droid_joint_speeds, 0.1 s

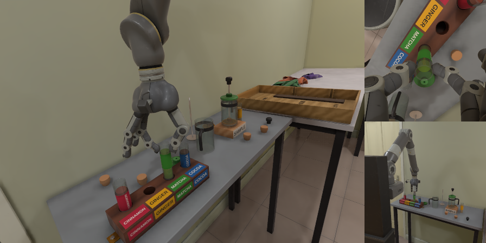R joints 7 42 5 111 -15 32 -30, 559 -20 148, -1 1 -100, 91 41 0, 25, tips 0 -27 175, 30 94 176, 0 21 178, -30 99 175. Torso joints 931. Base. Camera 250 297 382, 56 -75 -36, -82 -56 -10

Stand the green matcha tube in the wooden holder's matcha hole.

[-0.02, 0.05, -0.01, -0.01, 0.01, -0.05, 0.03, 0.93, 0.000, 0.000, 0.000, 0.000, 0.000, 0.000, 0.000, 0.000, 0.000, 0.000, 0.000, 0.000, 0.000, 0.000, 0.000, 0.00]
